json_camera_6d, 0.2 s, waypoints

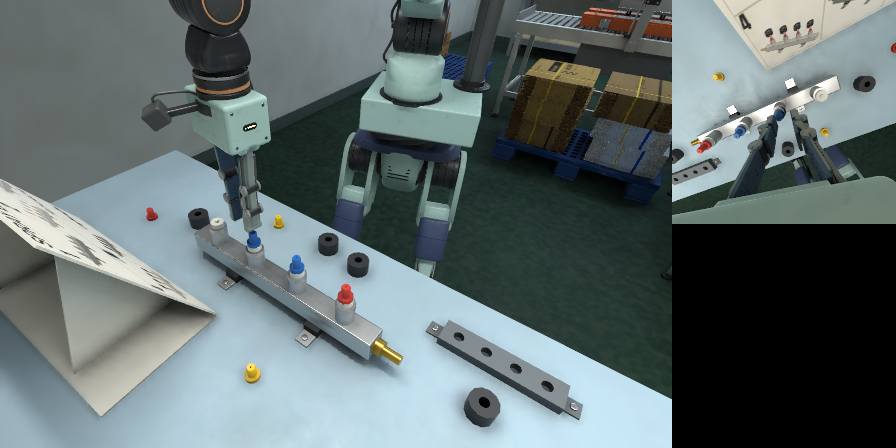R -138 -18 558, -2 77 63, -70 -46 54, 26. Base. Camera 496, 3 -77 -63
{"arm": {"position": [-0.138, -0.018, 0.558], "rotation": [-0.715, 0.428, -0.553, -0.699, -0.465, 0.544], "gripper": 0.026}, "base": [0.000, 0.000, 0.000]}

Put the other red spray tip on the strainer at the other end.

{"arm": {"position": [-0.174, -0.035, 0.577], "rotation": [-0.716, 0.430, -0.551, -0.698, -0.465, 0.544], "gripper": 0.034}, "base": [0.000, 0.000, 0.000]}
